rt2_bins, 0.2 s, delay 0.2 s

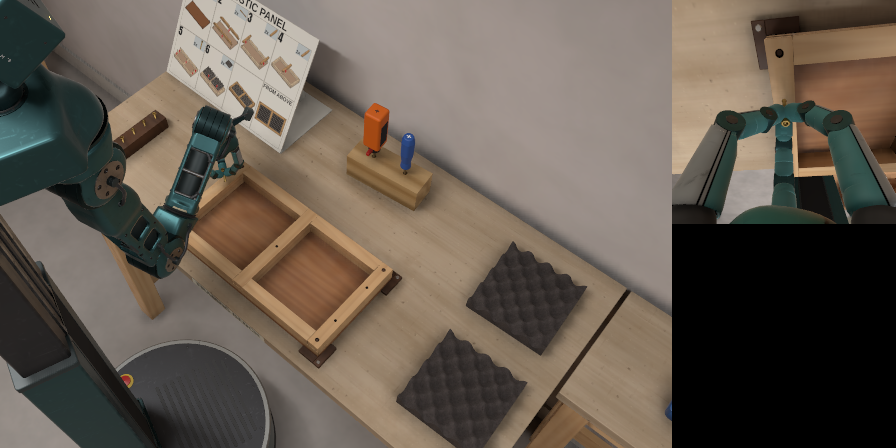R 348 229 85, 0 0 -100, -26 -97 0, 0, tips 0 -6 151, 7 4 151, -8 5 151. Base. Camera 101 -745 1351, 26 48 -84, 87 -48 0

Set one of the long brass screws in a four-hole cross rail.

0 128 128 119 128 128 128 255 128 128 128 128 128 128 128 128 128 128 128 128
